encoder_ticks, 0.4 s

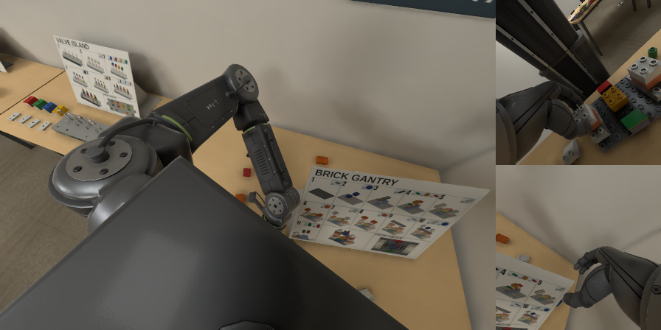R joints 101 75 -89 114 79 -68 32, 511 -311 1126, 0 0 -100, 98 18 0, 44, tips 13 11 104, 20 67 105, 6 67 105, -8 34 55, -18 33 50. L joints 78 17 -127 127 93 -46 -68, 149 33 847, -2 0 -100, 97 23 -2, 26, tips 14 -20 104, 20 -58 105, 6 -59 105, -8 -36 47, -18 -35 42. Torso joints 770. Base. Camera 105 38 1422, 38 29 -88, 61 -79 0
3198,2899,1037,3342,2943,1280,2407,44,13,11,104,20,67,105,6,67,105,-8,34,55,-18,33,50,2940,2246,605,3490,3106,1529,1269,26,14,-20,104,20,-58,105,6,-59,105,-8,-36,47,-18,-35,42,770,0,0,2048

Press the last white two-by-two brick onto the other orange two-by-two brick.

3198,2899,1037,3342,2943,1280,2407,44,13,11,104,20,68,105,6,67,105,-8,34,55,-18,33,49,2936,2242,604,3490,3098,1531,1278,12,16,-40,98,19,-49,103,5,-49,102,-8,-36,47,-18,-35,42,770,0,0,2048
